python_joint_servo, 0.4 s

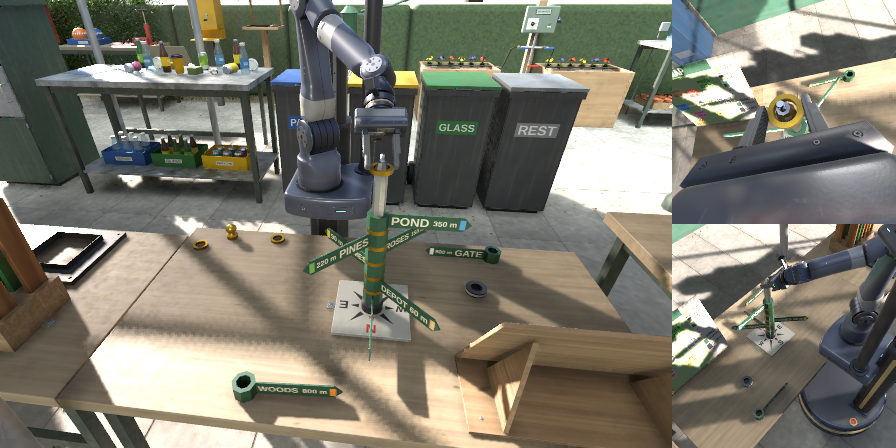R joints -40 2 109 131 -34 67, 447 205 428, 76 9 -64, 12 -99 0, 49. Torso joints 439. Base. Camera 1167 200 729, -84 -11 -54, -13 99 0
arm.servo_j([-0.702, 0.030, 1.907, 2.287, -0.595, 1.166])
arm.gripper.move(0.049)
torso.move(0.439)
base.move(0.000, 0.000, 0.000)

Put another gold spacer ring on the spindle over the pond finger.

arm.servo_j([-0.700, 0.177, 2.048, 1.841, -0.452, 1.677])
arm.gripper.move(0.037)
